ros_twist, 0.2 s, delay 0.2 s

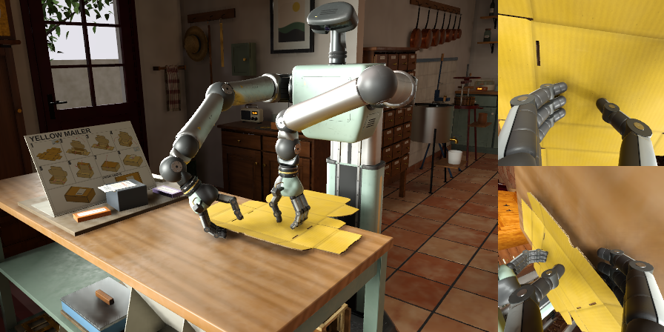R 610 -34 42, -46 49 -74, 50 -55 -67, 50, tips 0 -35 145, 23 33 147, 0 33 147, -23 37 147. L 439 55 20, 0 0 -100, 9 -100 0, 46, tips 0 33 145, 23 -29 146, 0 -31 146, -23 -31 146. Base. Camera 1420 765 510, -72 -64 -25, -66 75 -3

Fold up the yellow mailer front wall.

right_twist: {linear: {x: -0.055, y: -0.007, z: 0.090}, angular: {x: 0.05, y: 0.04, z: -0.62}}
right_gripper: {position: 0.049}
right_thumb: {thumb_x: 0.000, thumb_y: 0.000, thumb_z: 0.000}
right_index: {index_x: 0.000, index_y: 0.000, index_z: 0.000}
right_middle: {middle_x: 0.000, middle_y: 0.000, middle_z: 0.000}
right_ring: {ring_x: 0.000, ring_y: -0.008, ring_z: -0.002}
left_twist: {linear: {x: -0.001, y: -0.002, z: 0.001}, angular: {x: 0.00, y: 0.00, z: 0.00}}
left_gripper: {position: 0.046}
left_thumb: {thumb_x: 0.000, thumb_y: 0.000, thumb_z: 0.000}
left_index: {index_x: 0.000, index_y: 0.000, index_z: 0.000}
left_middle: {middle_x: 0.000, middle_y: 0.000, middle_z: 0.000}
left_ring: {ring_x: 0.000, ring_y: 0.000, ring_z: 0.000}
cmd_vel: {linear: {x: 0.000, y: 0.000}, angular: {z: 0.00}}
